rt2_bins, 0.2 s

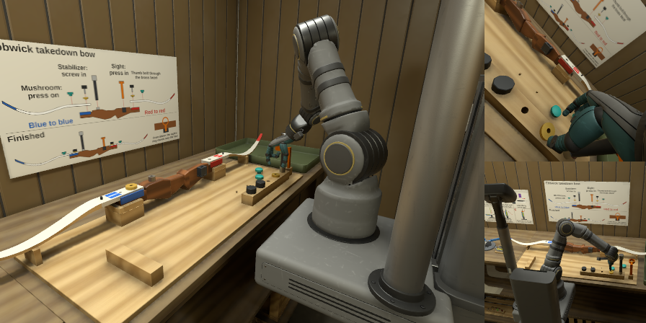R 356 -294 93, 0 1 -100, 100 0 0, 27, tips 13 12 105, 13 67 105, 5 36 62. Base. Camera -30 577 388, 50 -82 -29, -85 -53 3

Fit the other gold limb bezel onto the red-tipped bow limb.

0 128 128 128 128 128 128 169 128 128 128 128 128 128 128 128 128 128 128 128
